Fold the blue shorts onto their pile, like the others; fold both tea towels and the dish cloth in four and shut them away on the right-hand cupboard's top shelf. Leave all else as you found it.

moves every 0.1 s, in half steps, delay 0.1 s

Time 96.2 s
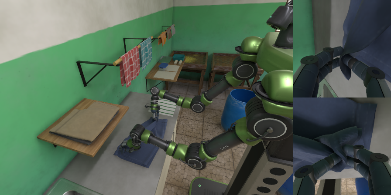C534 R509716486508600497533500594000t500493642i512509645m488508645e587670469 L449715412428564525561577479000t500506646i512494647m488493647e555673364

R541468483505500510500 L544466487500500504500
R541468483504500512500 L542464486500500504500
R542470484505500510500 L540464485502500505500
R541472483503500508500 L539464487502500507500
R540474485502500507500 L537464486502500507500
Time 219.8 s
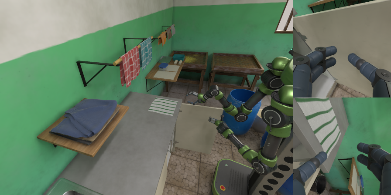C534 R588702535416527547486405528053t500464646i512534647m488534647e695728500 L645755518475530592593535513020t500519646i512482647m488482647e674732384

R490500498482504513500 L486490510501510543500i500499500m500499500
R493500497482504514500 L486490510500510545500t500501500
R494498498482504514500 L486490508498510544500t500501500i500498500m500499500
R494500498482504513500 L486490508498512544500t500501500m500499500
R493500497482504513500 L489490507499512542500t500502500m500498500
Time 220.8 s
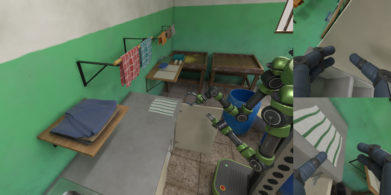C534 R583703535414522547508416554053t500464646i512535647m488535647e698729500 L638750522478514597549587499026t500522646i512479647m488479647e672733388

R496500500479504511500 L490492505494512543500t500501500i500498500m500498500
R496500499479506511500 L490492505494512543500t500501500
R496500499478506513500 L490492505493512542500t500502500
R496500499478506513500 L488494504493512542500t500501500
R496500499476506512500t500499500 L488494504491512541500t500501500i500499500m500499500
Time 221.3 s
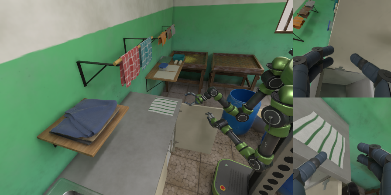C534 R582703535414522546517427566054t500464646i512535646m488535647e699729501 L636749524483511598518598492029t500524646i512477647m488477647e671733390

R498500499477504510500 L489496502491512541500t500501500
R498500499477504510500 L489496502491512541500i500498500m500499500
R498502499477506510500 L487496501488512543500t500501500
R498502499475506510500 L485496501488512543500t500501500m500498500
R498500499474506512500 L485496501487512540500t500501500
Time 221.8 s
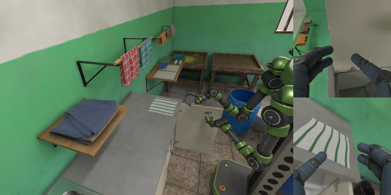C534 R581703535414523546526442577054t500464646i512535646m488535647e700730501 L633748525489514598486598485032t500525646i512476647m488476647e671733391

R498500499474506512500i500501500m500501500 L485498501487512540500t500502500i500499500
R500500500475506510500 L483496500487510540500
R500500500475506510500 L484498498487510540500
L488498498489506528500
R501500498
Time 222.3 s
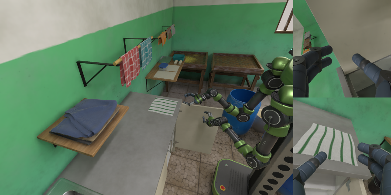C534 R580704535415526545533460586055t500464646i512536646m488536647e702730501 L629748525492521597455587478036t500527646i512475647m488475647e670733394

R501500498497500501500
hold
R503498499
R503498499 L501498498499502502500m500499500
R503498499492502503500 L494498498495504513500
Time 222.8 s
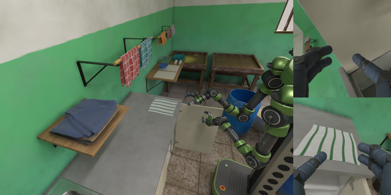C534 R580704535414526545534464587055t500464646i512536646m488536647e702730501 L628748525492523597450583476036t500527646i512474647m488475647e670733394

R500500500483504506500 L488496498490508526500t500501500i500498500
R500502500475504510500 L482496497484508537500
R500502500473506509500 L478496496483510540500m500499500
R500502500471506508500 L477496493481508540500i500499499
R500500500471506508500t500499500 L475496493481508540500t500501499i500499499m500498499
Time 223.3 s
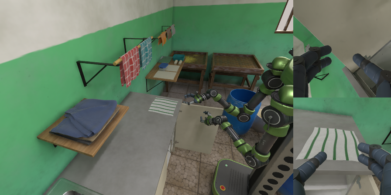C534 R580705535414528543539479590055t500464646i512536646m488536647e703730501 L625748524492530595432568473038t500528646i512473647m488473647e669733395

R503502499471504508500 L476494491481508540500t500501500
R503500499470504510500 L474494490479508539500t500502500i500498500m500498500
R502500501470506510500 L472492489479506539500
R502500501471506508500 L470492489477504538500t500502500m500498500
R502502501469506508500 L470490489477504538500i500499500m500499500
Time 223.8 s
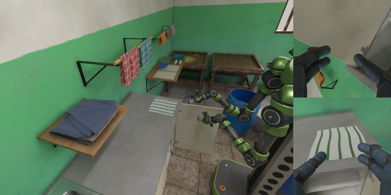C534 R580705536414532540543502590056t500463646i512536646m488536647e704731501 L619747522487542590414540469042t500530646i512471646m488471647e669733397

R502502501469506508500 L470488489477504538500i500499500m500499500
R502502501469504508500 L469486486478504536500t500501500m500499500
R504500501469504508500i500501500m500501500 L468486483476502536500t500501500i500498500
R504500501469504508500 L467484481473502537500m500499500
R504500501469506508500 L467482481473500537500t500502500i500498500m500498500
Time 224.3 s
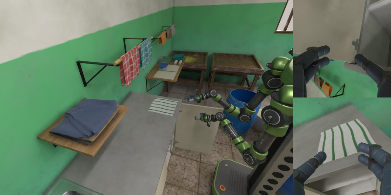C534 R580706536414536535545523586056t500463646i512536646m488536647e706731501 L612745519477552583406512467044t500531646i512470647m488470647e668733399

R504500501469506509500 L467480481473500537500t500501500
R504500501467506509500 L465478478474498535500t500502500m500498500
R504500501467504509500 L465476478474498535500t500501500i500499500
R504498501467504507500 L464474476472498534500t500502500i500498500
R503498503467504507500 L465472474472496534500t500501500m500499500
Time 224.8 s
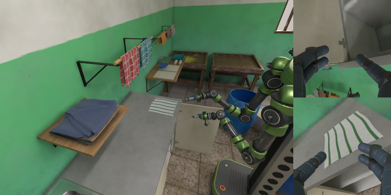C534 R581706536413539529546548574056t500463646i512536646m488536647e707731501 L603740515460560570408476468048t500533646i512468646m488468647e667733401

R505498504467504507500t500499500i500501500m500501500 L466470472472494534500t500501500m500498500
R506500502467504509500 L468466473472494534500t500501500
R506500502467504509500 L468464471470492534500t500502500i500499500
R506500502467504509500 L469460469470492534500
R505498504467504507500 L469458469470490534500i500498500m500499500
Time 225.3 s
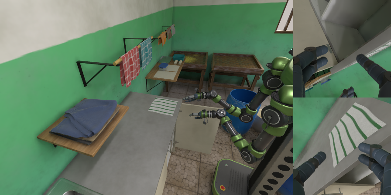C534 R581706537411540521545568558058t500462645i512537646m488537646e709732501 L595734508442561554419447474051t500535646i512467646m488466647e667733403

R505498504466504506500 L472456468471490532500
R504496506465504508500 L472454466471488532500t500501500i500498500m500498500
R506496507465504508500 L475452465471486532500
R507496505467504509500t500499500 L477450464471486532500t500502500i500498500m500498500
R507496505467504509500 L480448462470484529500
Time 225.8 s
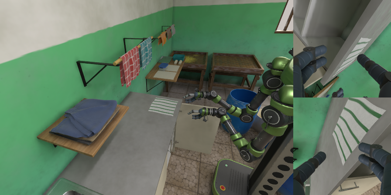C534 R582706538409540513542583537058t500462645i512537646m488537646e710732500 L588724501424555535437425482054t500536646i512465646m488465647e666733406

R506496507465504508500 L482446463470484529500t500502500i500498500m500498500
R508496507465504508500 L484442462472482530500
R507496509465504508500 L489442462472480530500m500498500
R507496509465504508500 L492440460472480528500t500501500i500499500
R507496509467502509500 L495442462473480526500
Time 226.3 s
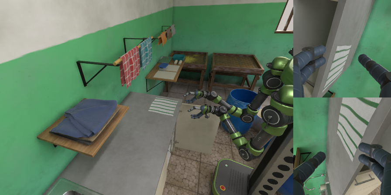C534 R583705540407537505537592512058t500461645i512537646m488537646e712732500 L584712492410542513457410494058t500538646i512463646m488463647e665733408

R505498504476502506500 L497458473480486518500
R504498501 L501478485
hold
hold
L501498498
hold
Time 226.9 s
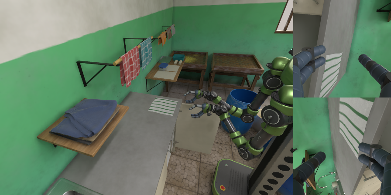C534 R584705541406534502534594499058t500461645i512537646m488537646e713732500 L583705488406534502466406501059t500538645i512463646m488462647e665733409

R501494498 L501494498
R501486498e497488501 L501488498e499488502
R501476498e499476502 L501478498e499476502
R503466499e500464500 L501466498e500464500
R503458499e500456500 L503458499e500456500
R503448499e497450501 L503448499e499450502
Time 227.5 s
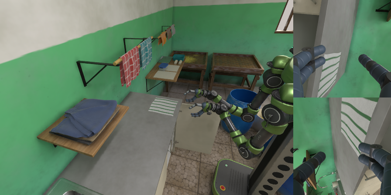C534 R584702541406534502534594499058t500461645i512537646m488537646e713729500 L583702488406534502466406501059t500538645i512463646m488462647e665729409

R501438498e497448503 L503440499e499448504
R501434498e494448504 L501434498e498448506
R501438498e495448502 L501440498e499448504
R501444496e497448501 L501446498e499448502
R501448496e500448500 L501450496e500448500
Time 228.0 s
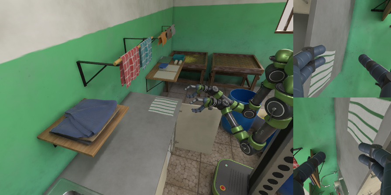C534 R584690541406534502534594499058t500461645i512537646m488537646e712718500 L583690488406534502466406501059t500538645i512463646m488462647e665718410

R501448496e500448500 L503448497e500448500
R503446499e499448502 L503446497e499448502
R503448499e499448502 L503448499e499448502
R503446499e497448501 L501448498e499448502
R501448498e499448502 L501448498e499448502
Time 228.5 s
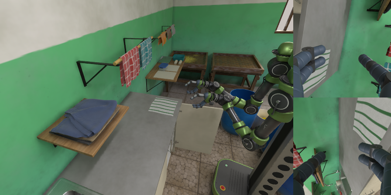C534 R584678541406534502534594500058t500461645i512537646m488537646e712707500 L583678488406534502466406501059t500538645i512463646m488462647e665707410

R501446498e497448501 L501446498e499448502
R501448498e499448502 L501448498e499448502
R501450498e500448500 L501450498e499448502
R503448499e500448500 L501448498e499448502
R503448499e500448500 L503448499e500448500
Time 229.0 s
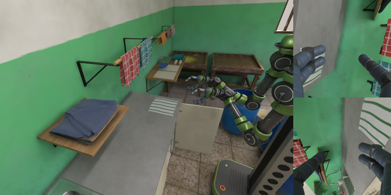C534 R584668541406534502534594500058t500461645i512537646m488537646e712695500 L583667488406534502466406501059t500538645i512463646m488462647e665696410

R503446499e499448502 L503446497e499448502
R501446496e497448501 L503446497e499448502
R501448496e497448501 L501448496e499448502
R501448496e499448502 L501450498e499448502
R501448498e499448502 L501450498e499448502
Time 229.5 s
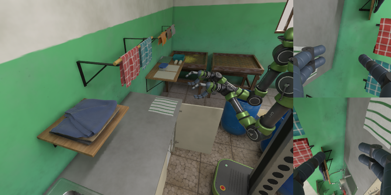C534 R584656541406534502534594499058t500461645i512537646m488537646e712684500 L583656488406534502466406501059t500538645i512463646m488462647e665685410

R501446498e497448501 L501446498e499448502
R503446499e497448501 L503446499e499448502
R503446499e499448502 L503446499e499448502
R503448499e499448502 L503448499e499448502
R501446498e497448501 L501448496e499448502
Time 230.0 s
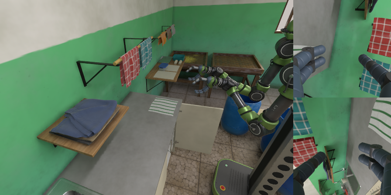C534 R584644541406534502534594499058t500461645i512537646m488537646e712673500 L583644488406534502466406501059t500538645i512463646m488462647e665673410

R501448496e499448502 L501448496e499448502
R501452496e500448500 L501452496e500448500
R501460496e503450499 L501460498e501448498
R503470499e503460499 L503472499e501460498
R503480499e500476500 L503482499e500476500
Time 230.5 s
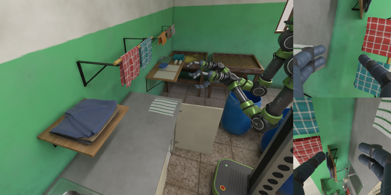C534 R584634541406534502534594500058t500461645i512537646m488537646e712662500 L583633488406534502466406501059t500538645i512463646m488462647e665662409

hold
L501494498
R501496498
hold
hold
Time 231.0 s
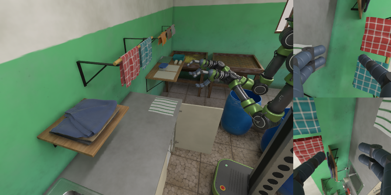C534 R584632541406534502534594499058t500461645i512537646m488537646e713659500 L583631488406534502466406501059t500538645i512463646m488462647e665659409

hold
B501503499
B502509497
B504516494
B506524492
B508531489
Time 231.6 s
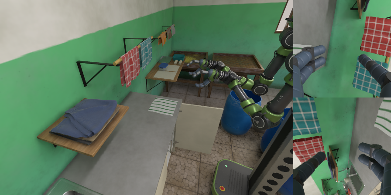C534 R584631541406534502534594499058t500461645i512537646m488537646e711659497 L583631488406534502466406502059t500538645i512463646m488462647e662659407

B510538487
B511543485
B513549483
B514554481
B516558479
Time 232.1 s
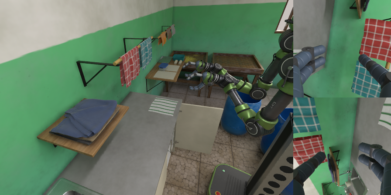C534 R573631532406534507534594498058t500461645i512537646m488537646e698659482 L570631479406534507466406503059t500538645i512463646m488462647e645659394

B517562478
B517565477
B518567476
B519568475
B519569475
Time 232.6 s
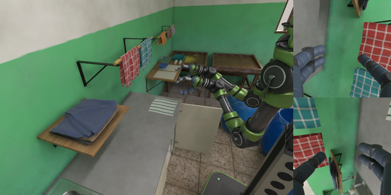C534 R555631519407534515534594495058t500461645i512537646m488537646e677659459 L547631466407534515466406506059t500538645i512463646m488462647e616659377

B518569476
B518568476
B518567476
B517564477
B516561479
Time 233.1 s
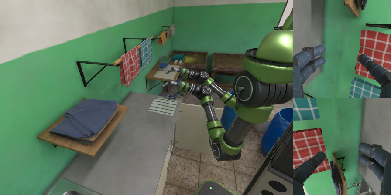C534 R537631508409534523533594492058t500461645i512537646m488537646e651659437 L524631456409534523467406509059t500538645i512463646m488462647e583659360

B515556480
B514552481
B512546483
B511541486
B509534488
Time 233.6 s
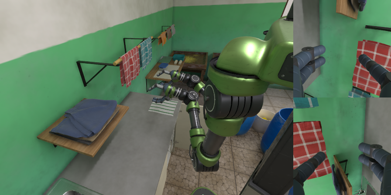C534 R518631499411534530533594489058t500461645i512537646m488537646e629659420 L501631448411534530468406511059t500538645i512463646m488462647e556659349

B507528490
L506498500 B505521492
B504514495
hold
hold
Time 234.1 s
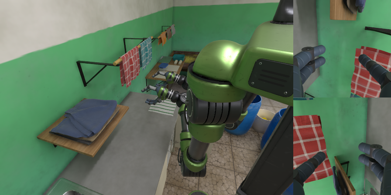C534 R510631495412534533532594488058t500461645i512537646m488537646e618659413 L491631445412534533468406512059t500538645i512463646m488462647e542659344

hold
hold
hold
hold
R485464507497498490500 L485464507497500490500
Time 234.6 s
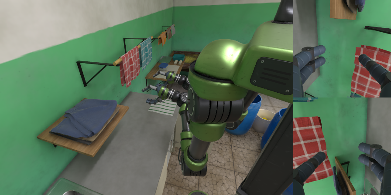C534 R511631496412534533532594488058t500461645i512537646m488537646e618659413 L493631446412534533468406513059t500538645i512463646m488462647e542659344

R473428520494498483500 L477430521494498483500
R469400531491500477500 L471402532492498476500
R469398537490500475500 L469398535490498475500
R469396535490500475500 L469396535490500475500
R468394533489500472500 L469394531490500475500
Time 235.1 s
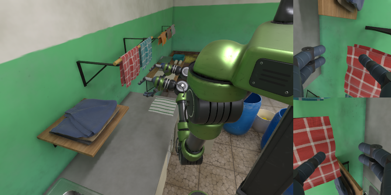C534 R506618500416546531543589485058t500461645i512537646m488537646e607655425 L487618451417546530457411516059t500538645i512463646m488462647e542656359

R468394528489500472500 L470394529491500473500
R469392527490500470500 L470394527492500471500
R470390527490500470500 L470394527491500469500
R472390528489500468500 L472392528489500468500
R473390526488500465500 L472392528489500466500
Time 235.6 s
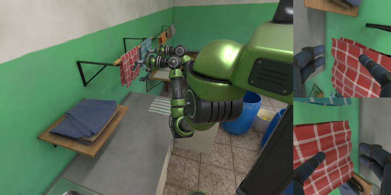C534 R499596508428564526561576478058t500461645i512537646m488537646e587638447 L481596458428565526439424522059t500538645i512463646m488462647e537642388

R474392524488500465500 L475392527488500465500
R474394522488500463500 L476396525488500465500
R473398520488500463500 L474398522488500463500
R471404519488500463500 L472406524488500463500
R466416521488500463500 L465416523488500463500
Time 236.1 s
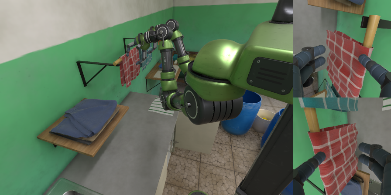C534 R493574514448583519579555472058t500461645i512537646m488537646e569608463 L475574465448583518422445528059t500539645i512463646m488462647e526614412

R457434522488500463500 L456436526488500463500
R448454523488500465500 L450454526488500463500
R444478524489500468500 L443478526489500468500
R443498521490500470500 L442496523492500471500
R447508516494500476500 L447508521494500476500
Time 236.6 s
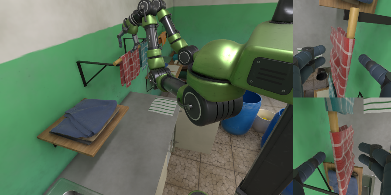C534 R484561520473596509590528468058t500461645i512537646m488537646e559574467 L466561471473596509410471532059t500539645i512463646m488462647e512587419

R467508509497502486500 L466506511497500484500
L486502503
hold
R505500498 L505498498
hold
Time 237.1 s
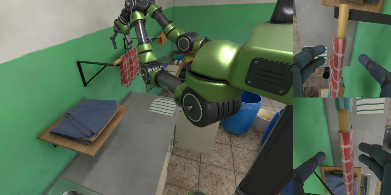C534 R476562523484599506593517466058t500461645i512537646m488537646e557557465 L459562474484599506407483533059t500539645i512463646m488462647e505580418

hold
hold
R501502496
L500500496
hold
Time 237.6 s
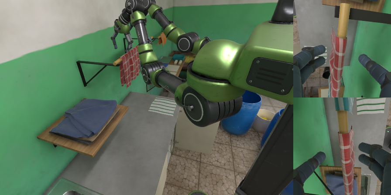C534 R477562523484598506593517466058t500461645i512537646m488537646e557558465 L459562474484598506407483533059t500539645i512463646m488462647e505580418

hold
hold
R501514496498500493500t500501500 L503514497500502504500t500499500i500501500m500501500
R498530499496500488500m500499500 L501530498502502507500i500500501m500501500
R496536499495500485500t500505500i500496500m500496500 L501538498503502508500t500495500i500504500m500504500
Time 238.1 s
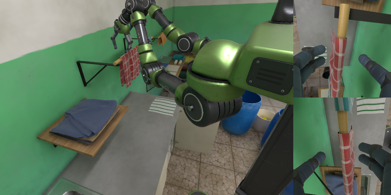C534 R477563523484599506593517466058t500461645i512537646m488537646e557557465 L459563474483598507407482533059t500538645i512463646m488462647e505581418

R498534499494502487500t500501500i500499500m500499500 L501534498503500508500t500499500i500501500m500501500
R501528498496502488500t500506499i500495500m500496500e518388481 L503530499502500507500t500494499i500505499m500505499
R505528493t500501500i500499500m500499500e517388483 L503528499t500499500i500501500m500501500
R507526492500500496500e505452491 L501528498501502503500t500500501
R508532490t500500501i500499500e488558510 L496528499t500500501
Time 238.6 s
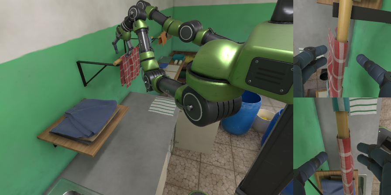C534 R475570524494600502594506465052t500465645i512534646m488534647e558539461 L459570475478597508409477533052t500534645i512466646m488466646e507590417

R507538492m500499500 L494532500i500501500m500501500
R505544493 L490534503
R504532495 L493526502
hold
hold
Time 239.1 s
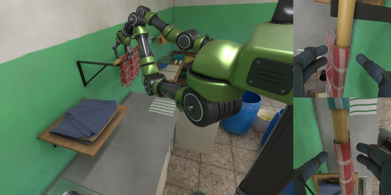C534 R475577524495600502594505465050t500466646i512533646m488533647e556554463 L458577475478597509409476534051t500534646i512466646m488466646e507596415

hold
hold
hold
hold
R506502496 L500500500
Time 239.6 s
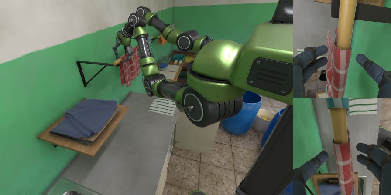C534 R475577524495600502594505465050t500466646i512533646m488533647e556555463 L458578475478597509409476534050t500534646i512467646m488466646e507596415

R508500495 L500500500
R509500493 L503498499
hold
hold
hold
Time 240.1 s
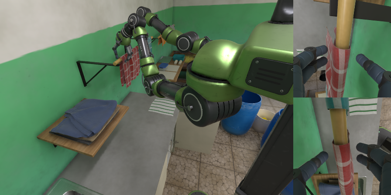C534 R476578524495600502594505465050t500466646i512533646m488533647e556557464 L457578476478597509409476534050t500534646i512467646m488466646e507596415

hold
Rt500502499i500499500m500499500 Lt500498499
R507498494t500506499i500496500m500496500 L503498497t500494499i500503500m500503500
Ri500495500m500495500 Lt500496499
Rt500505500i500495500m500495500 Lt500495500i500505500m500505500
Rt500504500i500495500m500495500 Lt500496500i500505500m500505500
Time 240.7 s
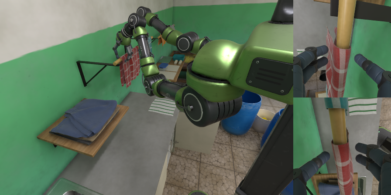C534 R476578524495600502594505465043t500470645i512530647m488531647e556557464 L458578475478597509409476534045t500530645i512468646m488468646e507596415

Rt500504500i500495500m500495500 Lt500496500i500505500m500505500
Rt500504500i500495500m500495500 Lt500496500i500505500m500505500
Rt500504500i500495500m500495500 Lt500496500i500505500m500505500
Rt500504500i500495500m500495500 Lt500496500i500505500m500505500
Rt500504500i500495500m500495500 Lt500496500i500505500m500505500
